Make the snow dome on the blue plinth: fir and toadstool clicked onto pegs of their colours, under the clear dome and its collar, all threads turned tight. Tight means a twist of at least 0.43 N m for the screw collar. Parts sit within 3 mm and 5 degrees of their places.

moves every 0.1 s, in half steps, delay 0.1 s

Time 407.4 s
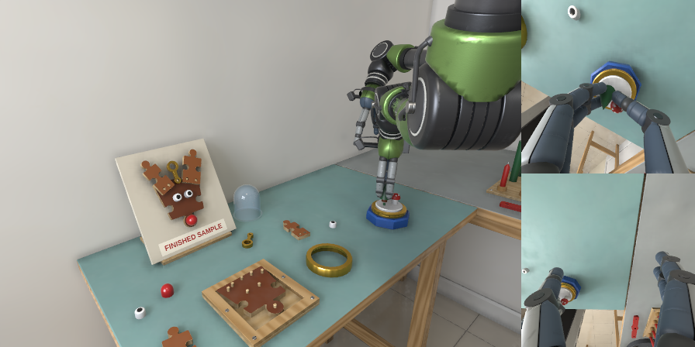C521 R581568498500600500569500572126t500425646i512574647m488574647e629504432 L576589440494599489540513591008t500513645i512489646m488487646e559518345

hold
hold
hold
L498500499
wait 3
L499500496502500499500
L499502496504500499500
L499506496
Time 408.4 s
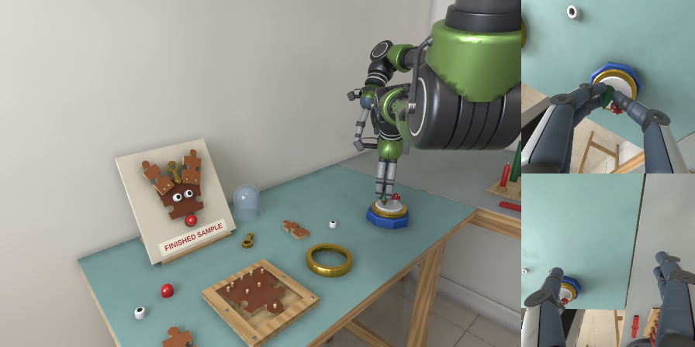C521 R581568498500600500569500572126t500425646i512574647m488574647e629504432 L576589440494599489540512591008t500513645i512489646m488487646e559518345

L499510496
L499512496
L499514496
L499514496
L499514496
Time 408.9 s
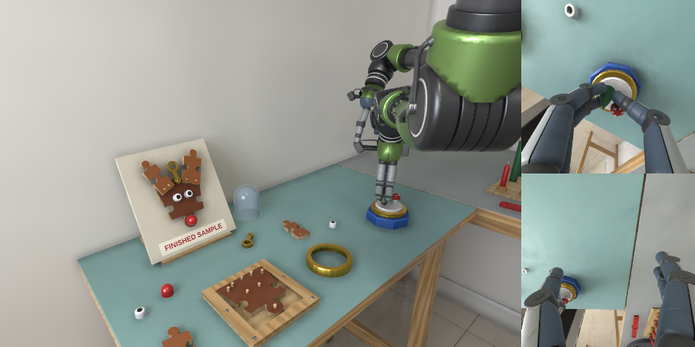C521 R581568498500600500569500572126t500425646i512574647m488574647e629504432 L576590440495599491540511591008t500513645i512489646m488487646e559518345

hold
L499508496
Li500511496
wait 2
L499506496t500493498i500506498m500508498
L499504496500502500500t500501500i500501500m500501500
L499502496t500502500i500499500m500499500
L497496497t500503500i500497500m500498500
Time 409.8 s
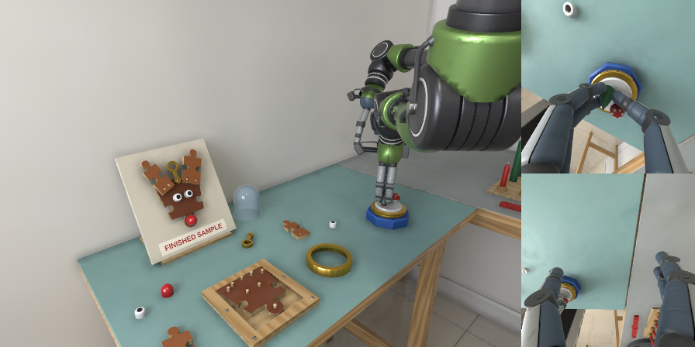C521 R581568498500600500569500572126t500425646i512574647m488574647e629504432 L576591440495599491540511591009t500514645i512489646m488486647e559518345

L491474498502500499500t500503500i500496500m500496500
L477450500504498499500t500508500i500490500m500492500
L443438506504494499500t500516500i500482500m500483499
L407440510503492497500t500522500i500477500m500478500
L373456515505490496500t500526500i500474500m500474500
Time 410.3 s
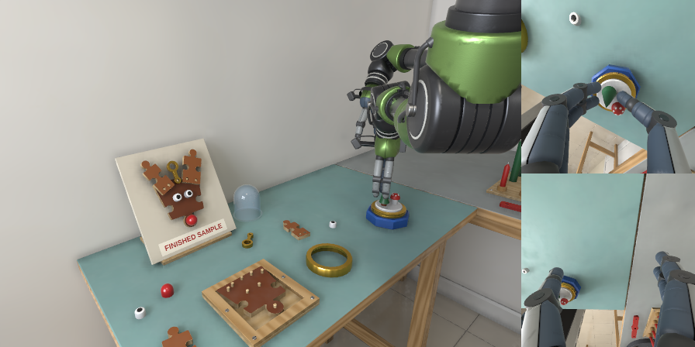C521 R581568498500600500569500572126t500425646i512574647m488574647e629504432 L573586440495600492540509591029t500524645i512479646m488478646e558519343

L355472516505490496500t500526500i500473500m500474500
L345486519506490498500
L343494519504490499500
L343498517504492499500
L343500517504492499500
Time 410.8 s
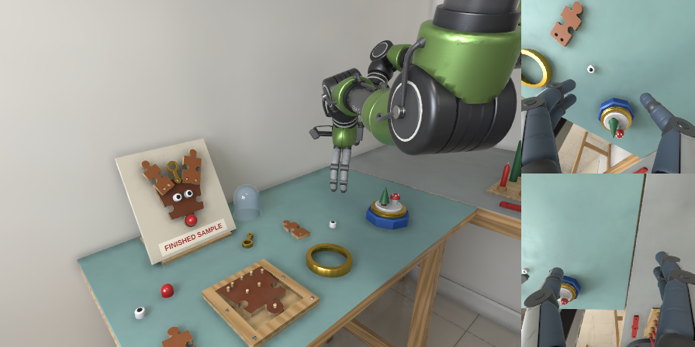C521 R581568498500600500569500572126t500425646i512574647m488574647e629504432 L546581444498600495534506594093t500556645i512446647m488446647e553519345

L343498517504492499500
L343498517504492499500
L343498517504492501500
L343498517504492501500
L351498517504492501500
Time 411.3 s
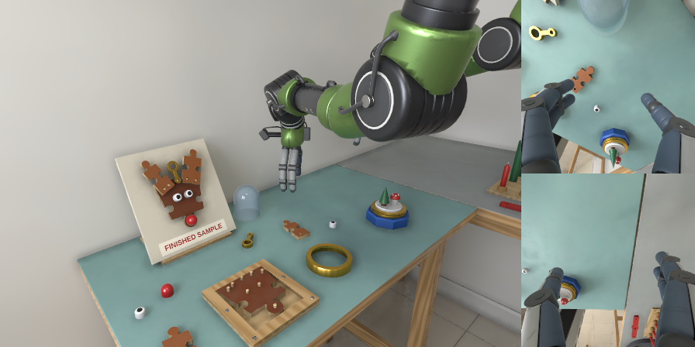C521 R581568498500600500569500572126t500425646i512574647m488574647e629504432 L516581448500600497529503596095t500557645i512445647m488445646e544516353

L363498516504492499500
L389496513504492499500
L417494509
L451496503
L475498501
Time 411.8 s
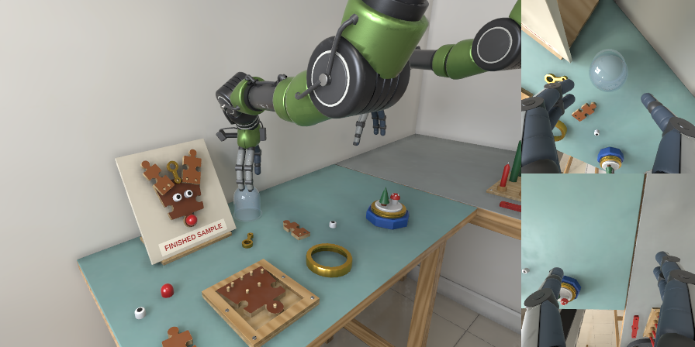C521 R581568498500600500569500572126t500425646i512574647m488574647e629504431 L491581451501600499524501597095t500557645i512445647m488445646e532510363

hold
hold
hold
L502522499t500495500i500504500m500505500
L500546500i500505500
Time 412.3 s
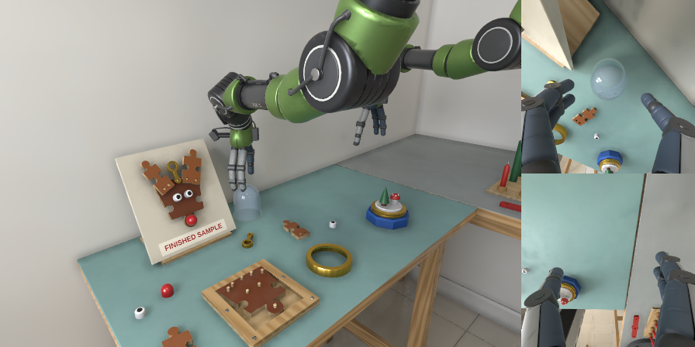C521 R581568498500600500569500572126t500425646i512574647m488574647e629504431 L487581452500600499524500597095t500557645i512445647m488445646e530509364

L501570502501500502500t500499500i500501500m500501500
L501578502t500495500i500504500m500504500
L500570500502500501500t500499500i500501500m500501500
L501554498t500495500i500504500m500504500
L501532498t500500501i500501500m500501500
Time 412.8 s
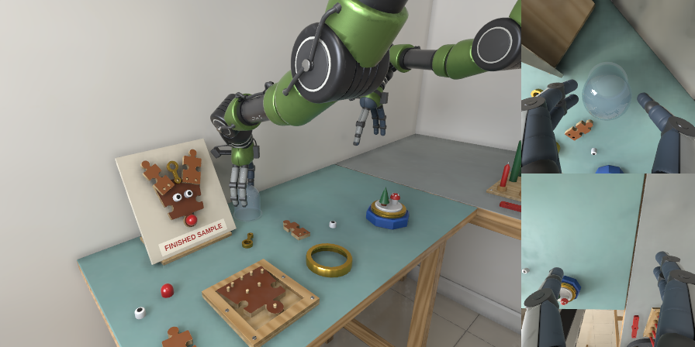C521 R581568498500600500569500572126t500425646i512574647m488574647e629504431 L487594453500600500524500597085t500551645i512449647m488450646e528506368

L501516498t500501500
Lt500501500
hold
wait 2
L503496497500502500500t500495500i500505500m500505500
L505494496
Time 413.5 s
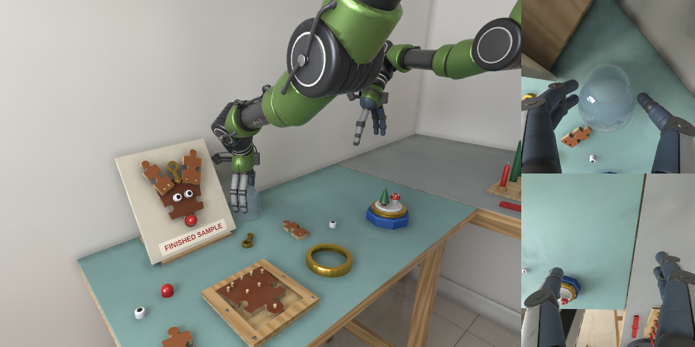C521 R581568498500600500569500572126t500425646i512574647m488574647e629504431 L487597453500600500524500597083t500551646i512451647m488451646e527505370

L505494496500504500500t500495500i500505500m500505500
L503496497500504500500t500495500i500505500m500505500
L503498497500504500500t500495500i500505500m500505500
L501498498500504500500t500495500i500505500m500505500
L501498498500504500500t500499500i500501500m500501500
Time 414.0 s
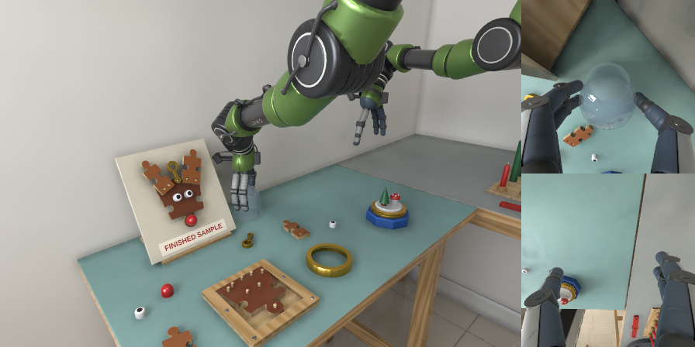C521 R581568498500600500569500572126t500425646i512574647m488574647e629504431 L488597452500600500526500597069t500544646i512458647m488458646e527505369

L501494498500504500500t500496500i500503500m500503500
L501472498500504500500t500491499i500506500m500506500
L503442497500504500500t500488498i500509499m500509499
L513404496500504500500
L531378493500506500500t500488499i500510499m500511499
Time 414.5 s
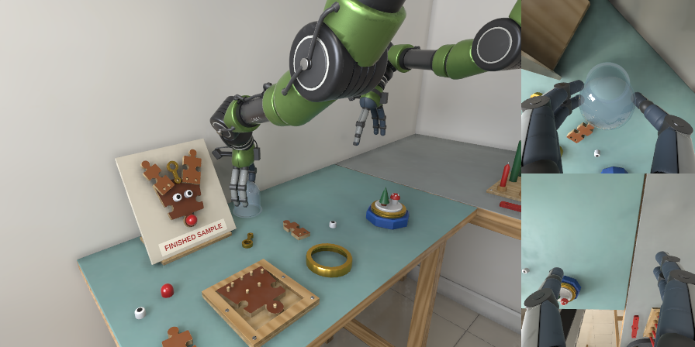C521 R581568498500600500569500572126t500425646i512574647m488574647e629504431 L488592452500600500529500596066t500542645i512458647m488458646e528506368

L561372489500508500500
L595386484500510500500i500510499
L625418479498510501500m500510499
L647448477498510501500
L657474476498510501500
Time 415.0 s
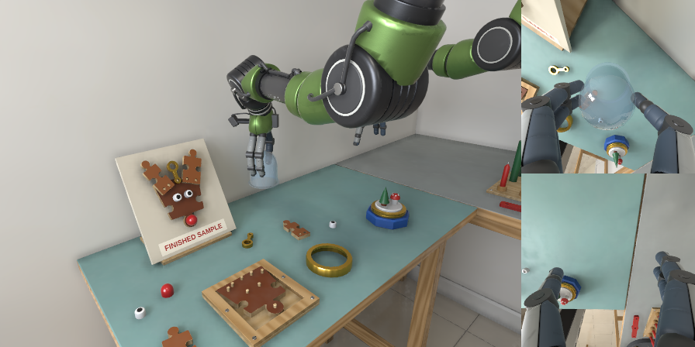C521 R581568498500600500569500572126t500425646i512574647m488574647e629504431 L502571450499600500534500594066t500542645i512459646m488459646e537513358

L664488477499510498500
L664496477499510498500
L664498477499510498500
L664500477499510498500
L664500477499508498500
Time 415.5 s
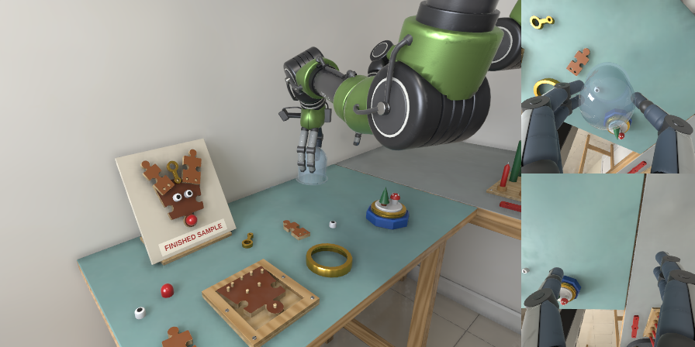C521 R581568498500600500569500572126t500425646i512574647m488574647e629504432 L534569446499600500540501592066t500542645i512459646m488459646e549518348

L664500477502508499500
L661498475502510499500
L656498477502510499500
L643498478499510498500
L615496482
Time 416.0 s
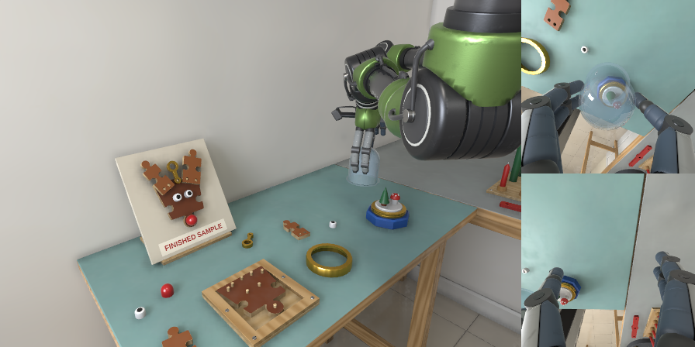C521 R581568498500600500569500572126t500425646i512574647m488574647e629504432 L565569442499600500546501589066t500542645i512459646m488459646e556519340

L584494487
L551496490499502498500
L529498494
L513500496
L505502496
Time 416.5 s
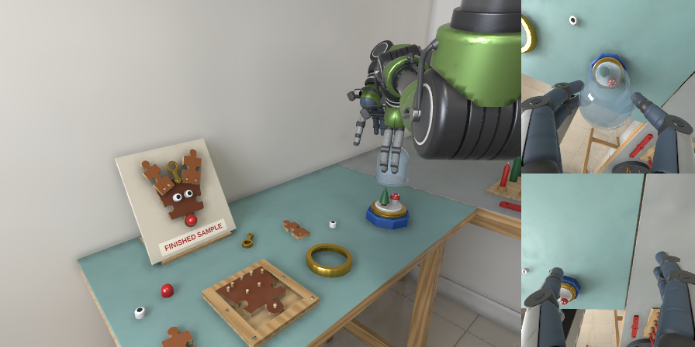C521 R581568498500600500569500572126t500425646i512574647m488574647e629504432 L579569440500600500548501588066t500542645i512459646m488459646e558519339

hold
hold
L499500498
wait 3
L499522498501500502500
L499546498501502504500
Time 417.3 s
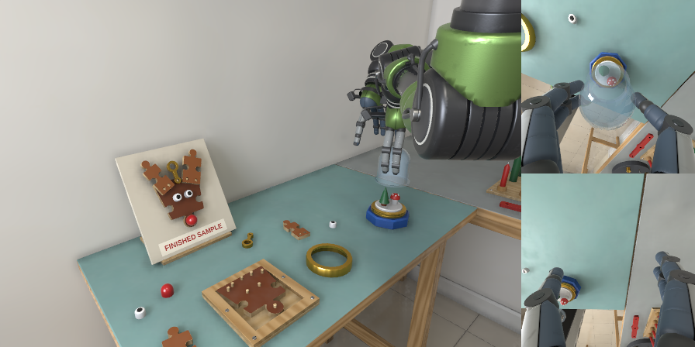C521 R581568498500600500569500572126t500425646i512574647m488574647e629504432 L579569440500600500548500588066t500542645i512459646m488459646e558519339

L499570498
L499580498
L499572498
L499556496
L501540496
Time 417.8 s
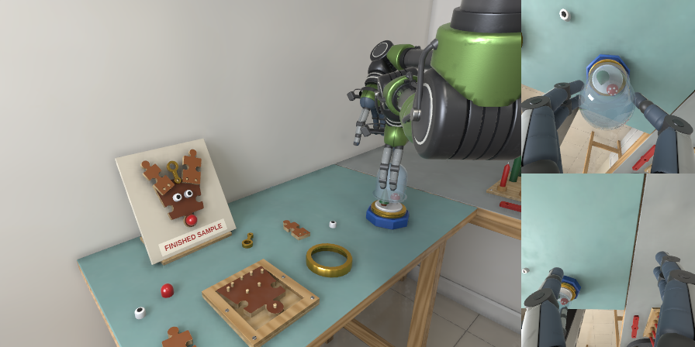C521 R581568498500600500569500572126t500425646i512574647m488574647e629504432 L579581440498600500549501587066t500542645i512459646m488459646e558519340

L501530496
L501520498
hold
hold
hold
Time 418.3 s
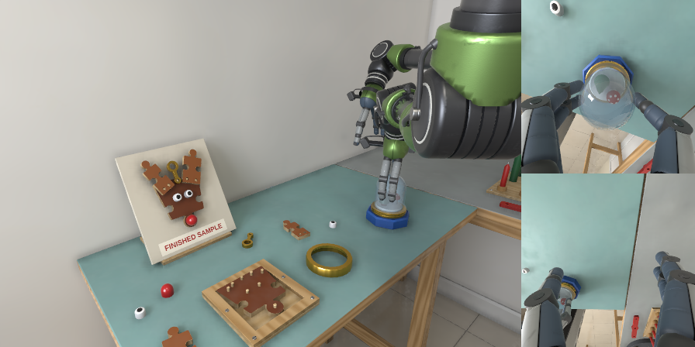C521 R581568498500600500569500572126t500425646i512574647m488574647e629504432 L579587440498600500549501587066t500542645i512458646m488459646e558519340

hold
Lt500494500i500505500m500505500
L499500496500502500500t500499500i500500501m500500501
L499498496t500501500i500498500m500499500
L499494496498504501500t500503500i500498500m500498500
L499472496t500504500i500497500m500496500
L497444497500502500500t500509500i500493500m500492500
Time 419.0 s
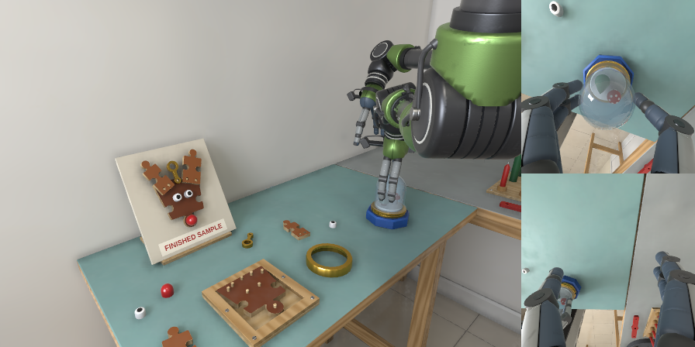C521 R581568498500600500569500572126t500425646i512574647m488574647e629504432 L579587440498600500550501587071t500544645i512456647m488456647e558519340

L485412485t500515500i500485500m500485500
L470394467t500518500i500482500m500483500
L441408440500498500500
L415436414499498498500
L395468399
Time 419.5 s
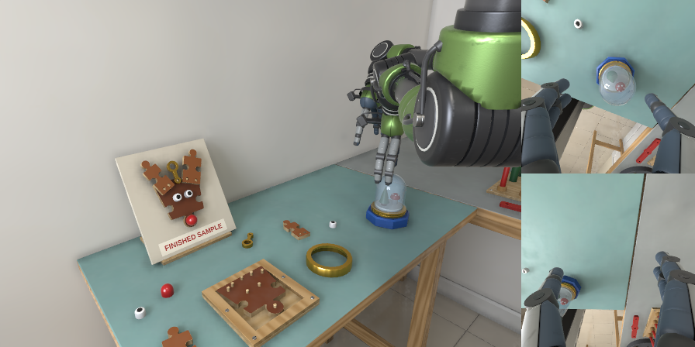C521 R582568498500600500569500572126t500425646i512574647m488574647e629504432 L574571435498600500550501587109t500564646i512437647m488438647e557520335

L386486389
L383494388500498500500
L385498387
L385500387500498500500
L387508388
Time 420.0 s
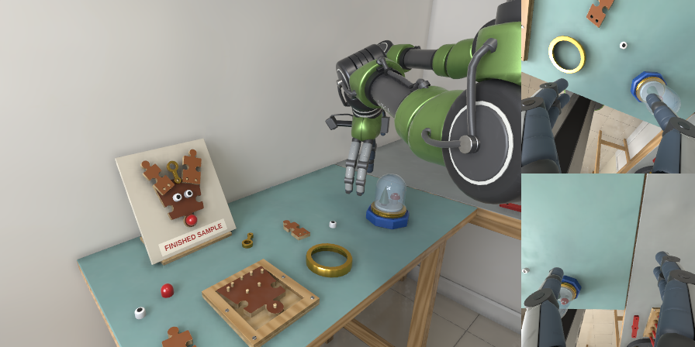C521 R581568498500600500569500572126t500425646i512574647m488574647e629504432 L552568415500600500549500587111t500565645i512436647m488437647e557520316

L396534396
L410564411
L437596439
L465612464
L485602483
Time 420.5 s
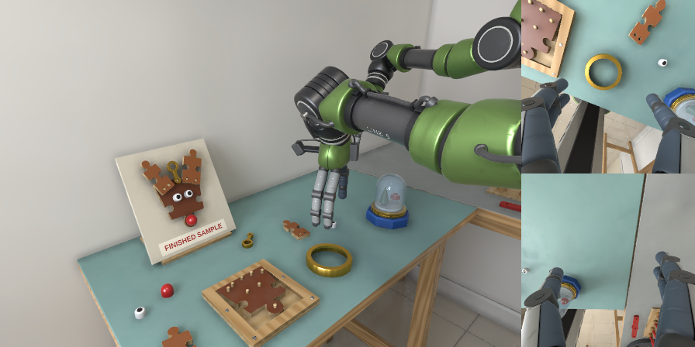C521 R581568498500600500569500572126t500425646i512574647m488574647e629504432 L534578398500600501549499587111t500565645i512436647m488437647e566518306

L496580493
L499548496
L501526498
hold
hold
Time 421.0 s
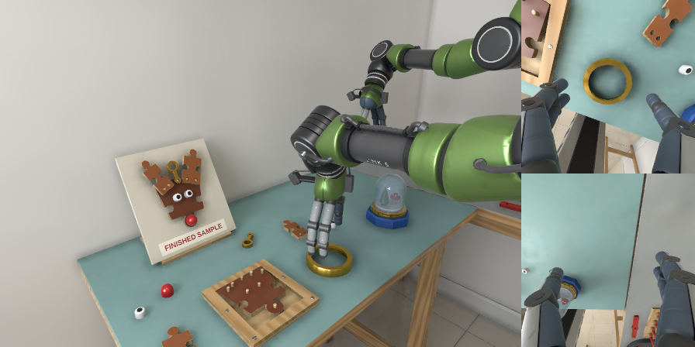C521 R581568498500600500569500572126t500425646i512574647m488574647e629504432 L533591396500600500549500587111t500565645i512436647m488437647e567518307

hold
hold
L501518498t500496500i500504500m500504500
L503536497499498498500
L505554496
L503558497t500496500m500502500
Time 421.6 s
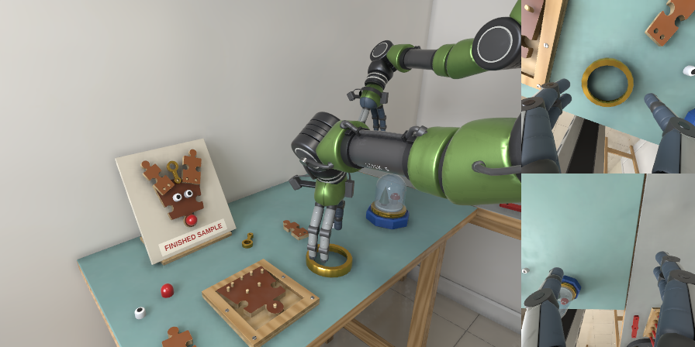C521 R581568498500600500569500572126t500425646i512574647m488574647e629504432 L533595396500600500548500587105t500561646i512439647m488440647e566518308

L503554497t500499500m500501500
L501544498
L501528498t500501500
hold
hold
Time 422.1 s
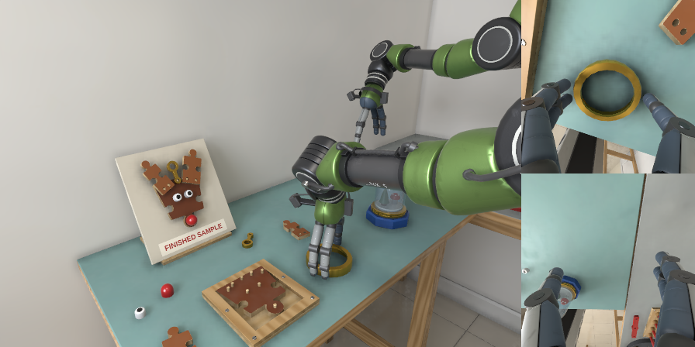C521 R581568498500600500569500572126t500425646i512574647m488574647e629504432 L533604396500600500548500588103t500560645i512440647m488441647e565519310

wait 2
Lt500495500i500504500m500504500
L501500498500498500500
L501500498500496500500t500495500i500504500m500504500
Lt500495500i500504500m500505500
L502498499502496499500t500495500i500504500
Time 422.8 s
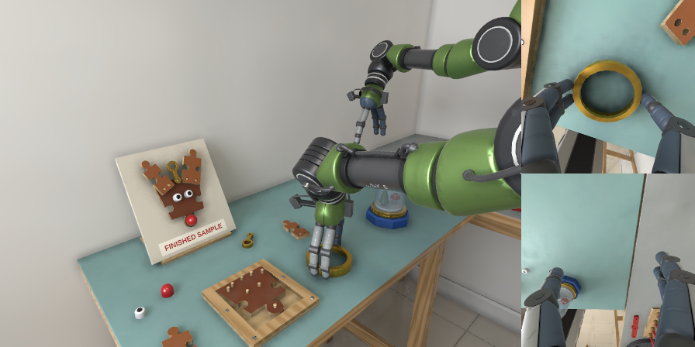C521 R581568498500600500569500572126t500425646i512574647m488574647e629504432 L533604396501600500547500588094t500555645i512444647m488445647e565519310

Lt500499500i500504500m500505500
L500498500500496500500t500499500i500500499m500501500
L499494498500496500500t500489500i500506500m500507500
L499472498t500479500i500513501m500514501
L501444498t500473498i500519501m500520500
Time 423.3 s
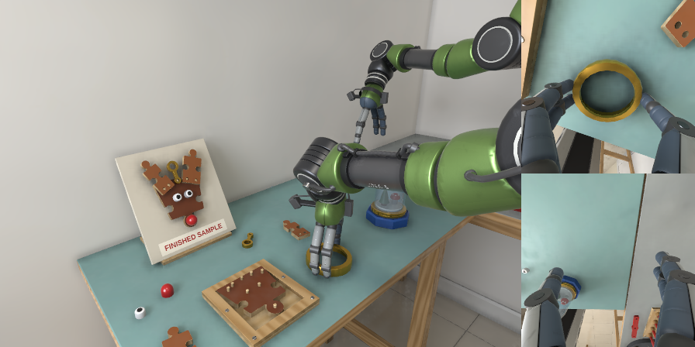C521 R581568498500600500569500572126t500425646i512574647m488574647e629504432 L533604396501600500545500589089t500552645i512446646m488447646e565519310

L501406498t500475498
L504376499t500475498i500522500m500522500
L510354506
L521348517
L544360537500502500500
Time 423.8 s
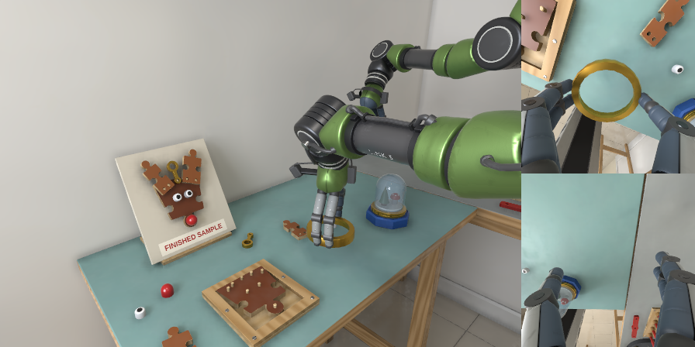C521 R581568498500600500569500572126t500425646i512574647m488574647e629504432 L534584397501600501545499590087t500551645i512446647m488447647e567518306

L567382560
L588416583500504500500
L604448597
L613474607500504500500
L620488609
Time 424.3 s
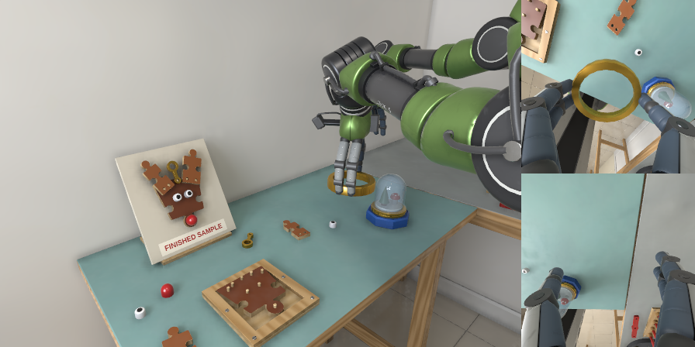C521 R581568498500600500569500572126t500425646i512574647m488574647e629504432 L548565410500600500546500589087t500551645i512446647m488447647e560519309

L621496611
L620500609501502498500
L615504607501502498500
L606510597
L578516571502502499500
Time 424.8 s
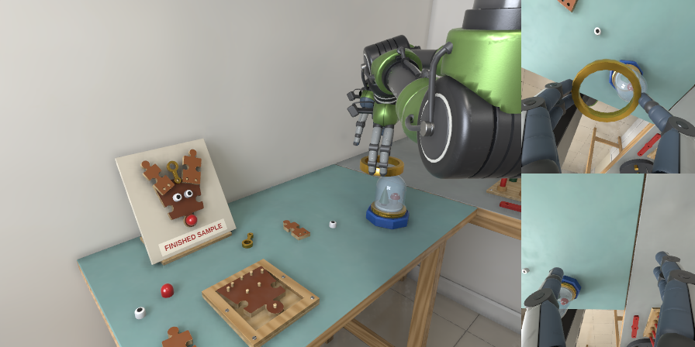C521 R581568498500600500569500572126t500425646i512574647m488574647e629504432 L571565432500600500547500588087t500551645i512446647m488447647e556520329

L550518544
L524518520502502499500
L512514507
L504510501
L502506499
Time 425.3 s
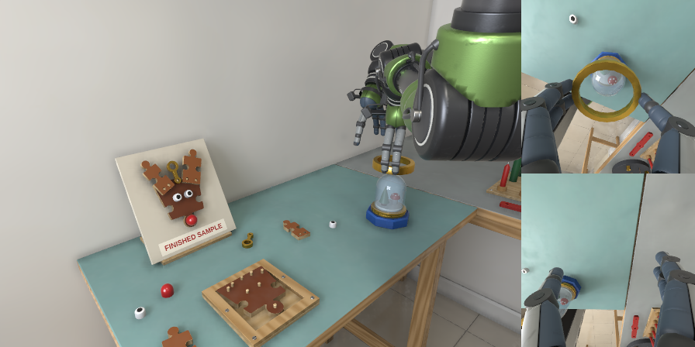C521 R581568498500600500569500572126t500425646i512574647m488574647e629504432 L580568440500600500548500588087t500551645i512446647m488447647e558520339

L499504498
L499502498
hold
hold
L499524498
L500550500498498501500
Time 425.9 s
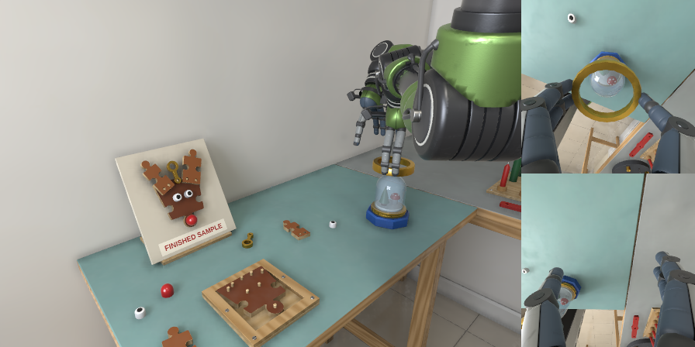C521 R581568498500600500569500572126t500425646i512574647m488574647e629504432 L580569440500600500548500587087t500551645i512446647m488447647e558520339

L500574500498494501500
L500584500500492500500
L500590500500490500500
L499590498500488500500
L499580498500490500500
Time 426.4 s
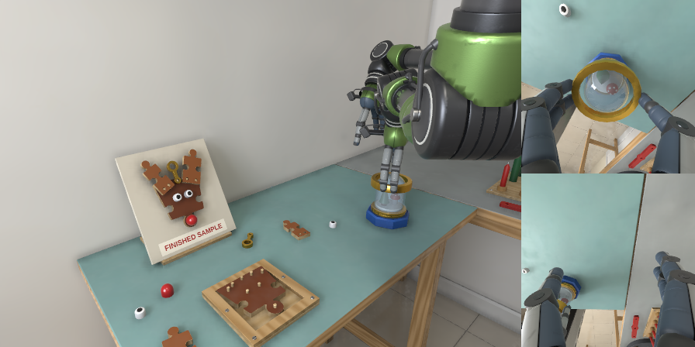C521 R581568498500600500569500572126t500425646i512574647m488574647e629504432 L580582440500600499545500589087t500551645i512446647m488447647e558519340

L499566498502492499500
L501550498
L501536496
L501522496
hold
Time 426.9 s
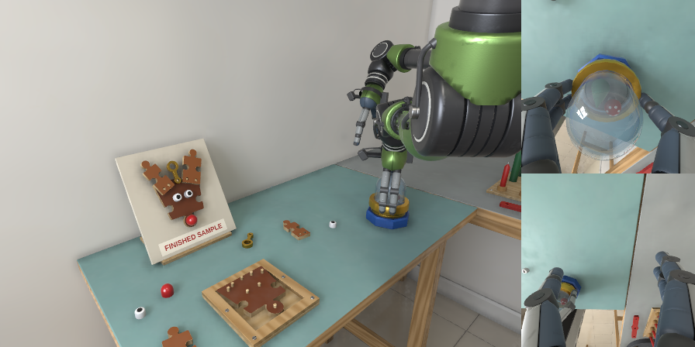C521 R581568498500600500569500572126t500425646i512574647m488574647e629504432 L580595441500600499541500591087t500551645i512446647m488447647e558519341

hold
hold
L499508496500530500500
L499508496500564500500
L498508494498602501500
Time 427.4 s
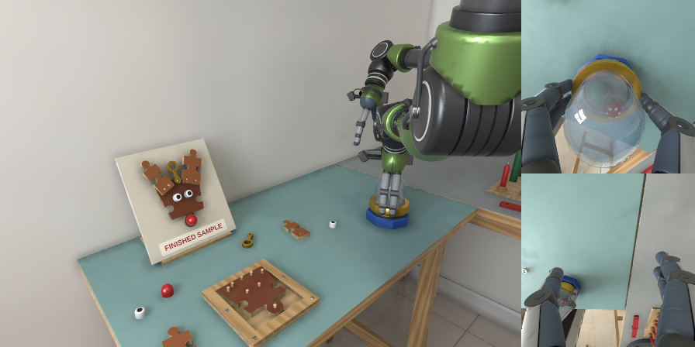C521 R581568498500600500569500572126t500425646i512574647m488574647e629504432 L580595441500600500543500590087t500551645i512446647m488447647e558519342

L498508494500630500500
L498508494499648498500
L498508494499658498500
L498508494499662498500
L498508494499662498500
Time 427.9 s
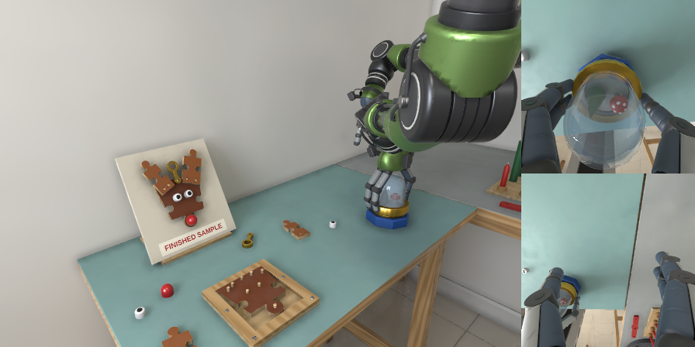C521 R582568498500600500569500572126t500425646i512574647m488574647e629504432 L580596440499600499595501532087t500551645i512447647m488447647e558517352

L496508495498662499500
L496508495498662499500
L497508497498664499500
L497508497498664501500
L497508497498664501500
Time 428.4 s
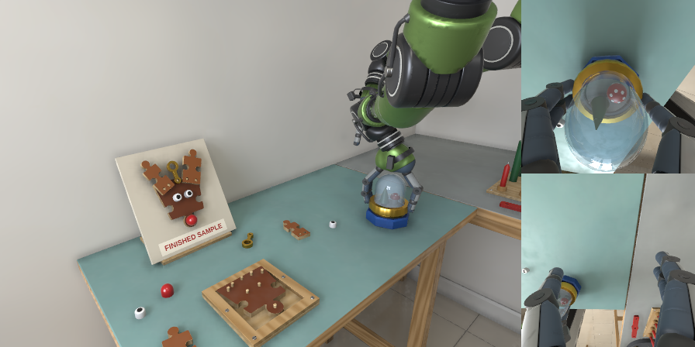C521 R581568498500600500569500572126t500425646i512574647m488574647e629504432 L579596440499600501573501432087t500552645i512448647m488448647e560509371

L497508497499662502500
L497508497499662502500
L497508497499662502500
L497508497499664502500
L498508499499664502500
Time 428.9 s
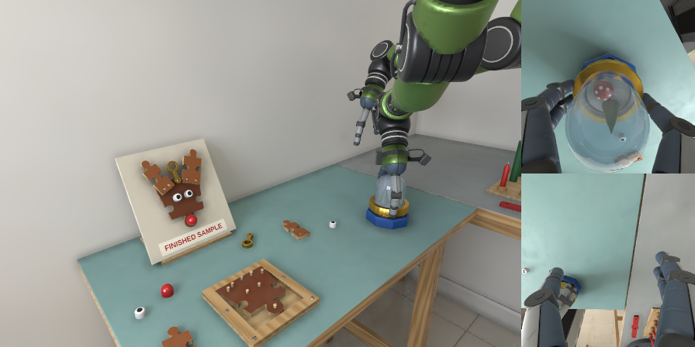C521 R582568498500600500569500572126t500425646i512574647m488574647e629504432 L579596440500600502475502403087t500553645i512448647m488449647e567503380

L498508499499664502500
L498508499501664502500
L498508499501662502500
L498508499502662501500
L498508501502662501500
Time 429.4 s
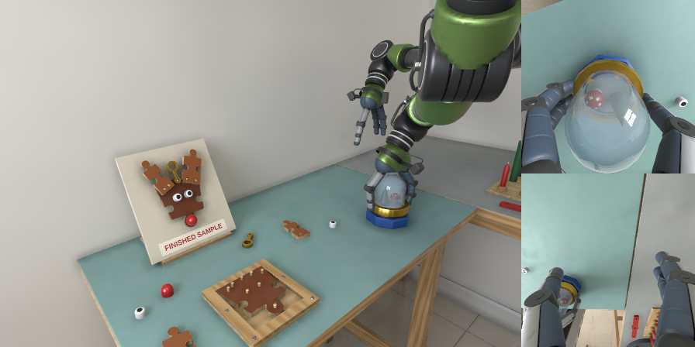C521 R582568498500600500569500572126t500425646i512574647m488574647e629504432 L579596440502600500403502476087t500552645i512448647m488449647e570510368

L500508500502664501500
L500508500502664501500
L499508498502662501500
L499508498502652501500
L499508498502640501500
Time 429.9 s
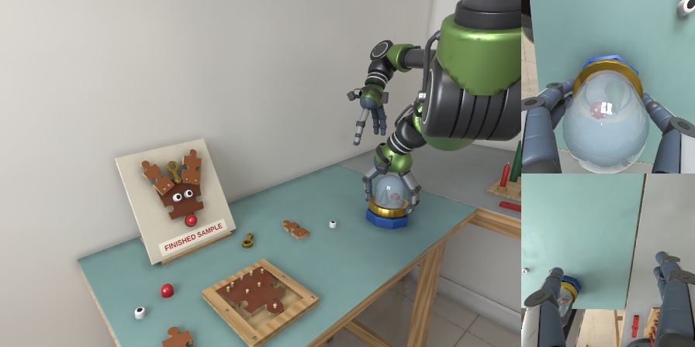C521 R581568498500600500569500572126t500425646i512574647m488574647e629504432 L579596440501600499433502574087t500552645i512448647m488448647e564517349

L500508500504618499500
L500506500504580499500
hold
L500506500502518499500
hold
